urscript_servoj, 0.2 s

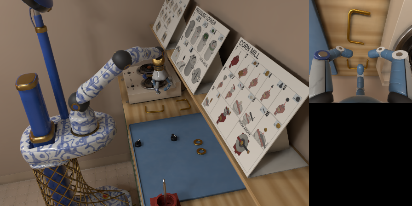R joints 18 46 62 89 -42 70 -10, 528 179 117, -1 1 -100, 49 87 0, 40, tips 0 -28 133, 24 14 132, -24 14 133. Torso joints 551. Base. Camera 261 -1458 1034, 12 85 -52, 98 -18 -8
servoj([0.3153, 0.8065, 1.0739, 1.5566, -0.7299, 1.2294, -0.1720])
rq_move(184)
set_thumb([0.000, -0.028, 0.133])
set_index([0.024, 0.014, 0.132])
set_middle([-0.024, 0.014, 0.133])
set_torso([0.551])
set_base([0.000, 0.000, 0.0000])

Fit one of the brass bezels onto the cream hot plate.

servoj([0.3104, 0.8083, 1.0721, 1.5534, -0.7311, 1.2313, -0.1701])
rq_move(183)
set_thumb([0.000, -0.028, 0.132])
set_middle([-0.024, 0.014, 0.132])
set_base([0.000, -0.023, 0.0001])
